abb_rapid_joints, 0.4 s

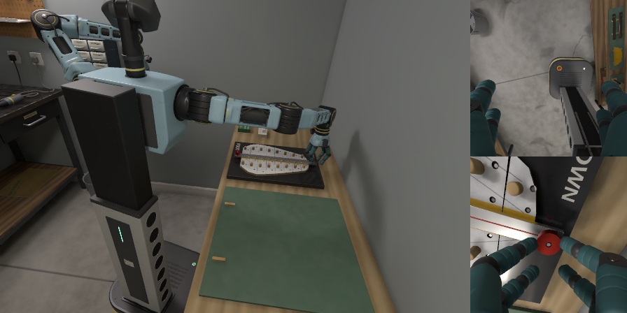R joints 72 74 -83 55 -91 81 -140, 427 -626 61, -7 -4 -100, 52 -85 0, 23, tips 18 -19 131, 19 20 131, -19 19 131, -19 -19 131. L joints -10 128 32 128 -49 80 -41, 342 228 293, 0 0 -100, 0 -100 0, 112, tips 19 66 131, 19 -66 131, -19 -66 131, -19 66 131. Torso joints 745. Base. Camera -622 -590 678, 80 27 -54, 35 -93 5
T_ROB_R: MoveAbsJ [71.8,73.6,-83.5,54.7,-91.5,81.2,-140.2], vmax, fine, tool0;
T_ROB_R: g_MoveTo 22.8;
T_ROB_R: Set_thumb [18.1,-19.1,131.3];
T_ROB_R: Set_index [18.6,19.9,131.4];
T_ROB_R: Set_middle [-18.6,19.3,131.3];
T_ROB_R: Set_ring [-18.6,-18.9,130.8];
T_ROB_L: MoveAbsJ [-9.7,128.2,31.8,128.2,-49.4,80.2,-41.1], vmax, fine, tool0;
T_ROB_L: g_MoveTo 111.7;
T_ROB_L: Set_thumb [18.6,66.1,131.0];
T_ROB_L: Set_index [18.6,-66.1,131.0];
T_ROB_L: Set_middle [-18.6,-66.1,131.0];
T_ROB_L: Set_ring [-18.6,66.2,131.0];
Set_torso [744.5];
Set_base [0.0,0.0,0.0];

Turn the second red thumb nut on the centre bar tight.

T_ROB_R: MoveAbsJ [71.3,73.8,-83.2,55.1,-90.8,81.5,-126.8], vmax, fine, tool0;
T_ROB_R: g_MoveTo 5.4;
T_ROB_R: Set_thumb [18.1,-3.0,125.0];
T_ROB_R: Set_index [18.6,-3.8,121.8];
T_ROB_R: Set_middle [-18.6,-3.9,121.9];
T_ROB_R: Set_ring [-18.6,4.1,121.5];
